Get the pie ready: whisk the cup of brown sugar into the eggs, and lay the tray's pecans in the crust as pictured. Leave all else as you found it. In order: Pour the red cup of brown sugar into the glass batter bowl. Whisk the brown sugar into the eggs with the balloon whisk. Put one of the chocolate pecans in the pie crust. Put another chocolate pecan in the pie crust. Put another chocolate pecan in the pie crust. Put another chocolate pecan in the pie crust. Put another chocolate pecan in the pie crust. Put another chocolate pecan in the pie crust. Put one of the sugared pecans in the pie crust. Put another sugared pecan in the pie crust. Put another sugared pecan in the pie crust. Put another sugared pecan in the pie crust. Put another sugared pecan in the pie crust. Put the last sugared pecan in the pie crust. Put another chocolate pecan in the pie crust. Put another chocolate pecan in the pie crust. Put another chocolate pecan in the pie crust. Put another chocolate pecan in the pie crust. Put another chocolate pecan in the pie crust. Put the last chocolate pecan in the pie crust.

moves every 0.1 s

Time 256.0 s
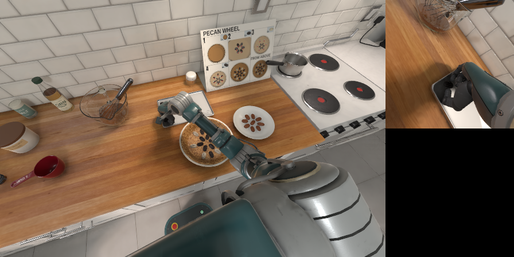C558 R465653353500600500427500569011t518529606i518565607m507544574r491540566l479539559e547624288 E476558

hold
Ri500496501
Ri500496501
Rt500501501i500496501
Rt500499500i500499500
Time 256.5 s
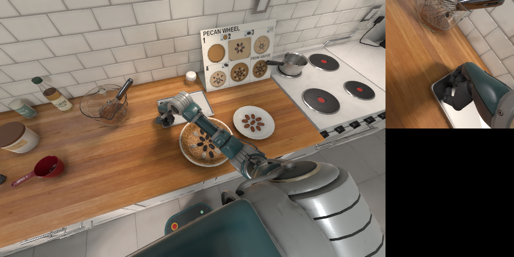C558 R465653353500600500427500569005t518532607i518561608m507544574r491540566l479539559e547624288 E476558

Rt500501498i500498498m500500498r500501498l500501498
Rt500502498m500500497r500500497l501500497
Rt500504499i500496499m500500497l501500497
Rm500500497r500500497l501500498
Rm500500497r500500497l500500498
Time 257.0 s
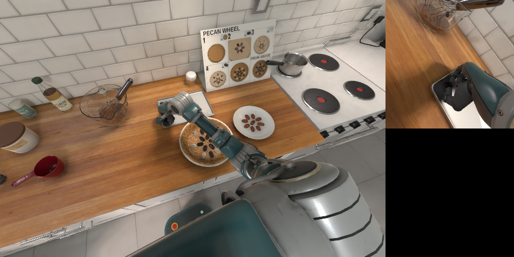C558 R465653353500600500427500569004t517533606i518560607m507544571r491540563l479539556e547624288 E476558

Rm500500497l500500498
R500500498m500500497r499500497l500500498
R500493499
R500484499m500500497r500501498l500501499
R502472498500502499500
